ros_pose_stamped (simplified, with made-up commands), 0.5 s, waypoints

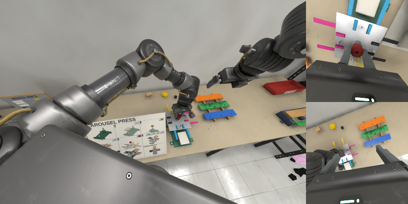R 570 -154 404, 44 10 -89, 37 -93 8, 110. L 522 -16 118, 0 0 -100, -51 86 0, 34. Base. Head 20 52. Camera 121 26 728, 58 21 -78, 34 -94 0
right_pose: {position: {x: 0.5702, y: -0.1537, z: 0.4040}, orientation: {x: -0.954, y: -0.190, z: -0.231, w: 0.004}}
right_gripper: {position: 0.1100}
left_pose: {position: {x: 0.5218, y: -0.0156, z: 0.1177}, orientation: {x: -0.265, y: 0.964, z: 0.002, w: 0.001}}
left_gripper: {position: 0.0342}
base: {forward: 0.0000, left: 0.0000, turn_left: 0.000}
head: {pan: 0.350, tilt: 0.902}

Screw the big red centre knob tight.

right_pose: {position: {x: 0.5704, y: -0.1540, z: 0.4039}, orientation: {x: -0.954, y: -0.190, z: -0.231, w: 0.004}}
left_pose: {position: {x: 0.5218, y: -0.0156, z: 0.1177}, orientation: {x: -0.300, y: 0.954, z: -0.002, w: 0.001}}
left_gripper: {position: 0.0462}
base: {forward: -0.0001, left: 0.0000, turn_left: 0.001}
head: {pan: 0.348, tilt: 0.902}
